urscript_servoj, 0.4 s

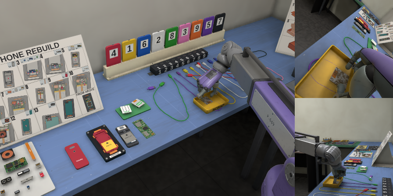R joints 68 85 184 33 -101 -115, 360 -521 13, 0 0 -100, 66 75 0, 18, tips 17 21 105, 17 75 106, 7 32 73, -7 28 67, -17 31 59. Torso joints 592. Base. Camera 363 553 851, 18 -75 -63, -96 -26 3
servoj([1.1856, 1.4840, 0.184, 0.5790, -1.7702, -2.0081])
rq_move(207)
set_thumb([0.017, 0.021, 0.105])
set_index([0.017, 0.075, 0.106])
set_middle([0.007, 0.032, 0.073])
set_ring([-0.007, 0.028, 0.067])
set_little([-0.017, 0.031, 0.059])
set_torso([0.592])
set_base([0.000, 0.000, 0.0000])

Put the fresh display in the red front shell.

servoj([1.1497, 1.5339, 0.174, 0.6089, -1.7499, -1.8872])
rq_move(203)
set_index([0.017, 0.075, 0.105])
set_middle([0.006, 0.036, 0.086])
set_ring([-0.009, 0.031, 0.076])
set_little([-0.018, 0.032, 0.069])
set_base([0.000, 0.000, 0.0002])
